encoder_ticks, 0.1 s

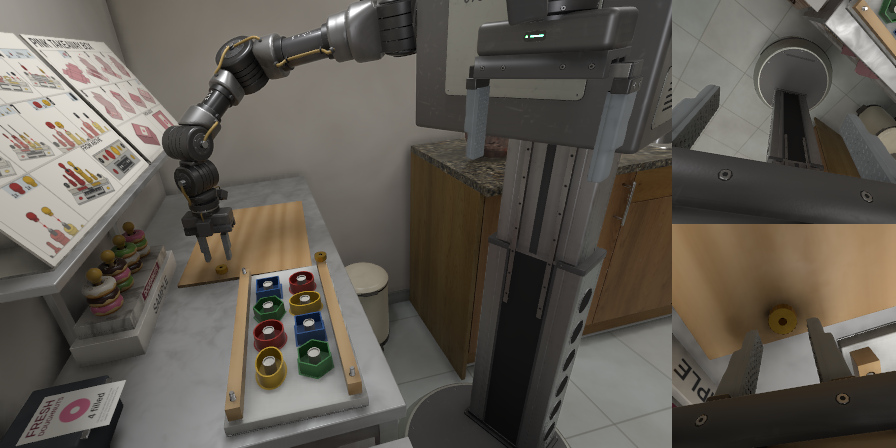R joints 80 58 -119 81 -53 1 59, 469 -522 63, -1 0 -100, -82 57 1, 41. L joints 139 17 -115 144 -48 21 -146, 322 138 396, 0 0 -100, 0 -100 0, 110. Torso joints 895. Base. Camera 681 302 506, -52 -73 -44, -79 61 -8
2964,2710,698,2968,1442,2056,2718,41,3630,2241,738,3681,1506,2292,389,110,895,0,0,2048

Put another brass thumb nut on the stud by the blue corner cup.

2957,2709,699,2965,1450,2052,2718,41,3630,2241,738,3681,1506,2292,389,110,895,0,0,2048
